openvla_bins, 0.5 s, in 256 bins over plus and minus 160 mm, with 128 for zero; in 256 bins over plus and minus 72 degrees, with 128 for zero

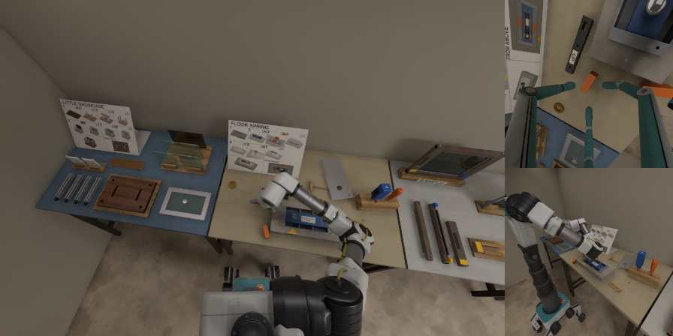R 47 166 1124, -10 22 97, -35 91 -24, 62, tips 0 -38 200, 32 19 199, -32 19 200. Base. Camera 1159, 0 -50 -87

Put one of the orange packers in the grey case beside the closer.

125 129 155 108 134 125 68 128 134 127 123 125 127 135 124 127 128 128 128
